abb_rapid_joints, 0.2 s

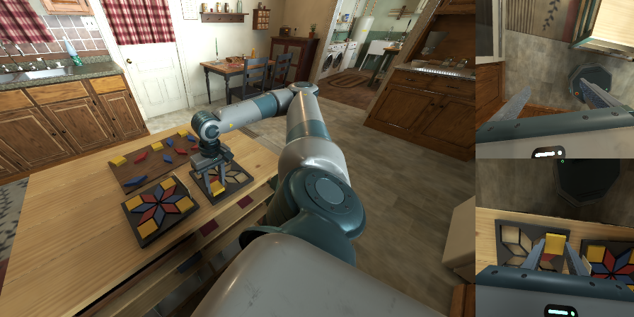R joints 99 77 -101 141 -90 87 -96, 376 -363 55, -1 0 -100, 35 94 0, 50. L joints 2 113 17 126 120 -90 39, 377 439 258, 0 0 -100, 0 -100 0, 128. Torso joints 603. Base. Head -59 41. Camera 97 -72 537, 39 -64 -66, -85 -52 0
T_ROB_R: MoveAbsJ [99.4,77.2,-101.4,140.8,-90.1,87.0,-96.1], vmax, fine, tool0;
T_ROB_R: g_MoveTo 49.6;
T_ROB_L: MoveAbsJ [1.8,113.5,16.9,125.7,119.8,-90.5,39.1], vmax, fine, tool0;
T_ROB_L: g_MoveTo 128.0;
Set_torso [603.5];
Set_base [0.0,0.0,0.0];
Set_head [-58.5,40.9];

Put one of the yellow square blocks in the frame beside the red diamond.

T_ROB_R: MoveAbsJ [98.0,76.9,-102.1,140.5,-91.9,85.8,-96.0], vmax, fine, tool0;
T_ROB_R: g_MoveTo 40.5;
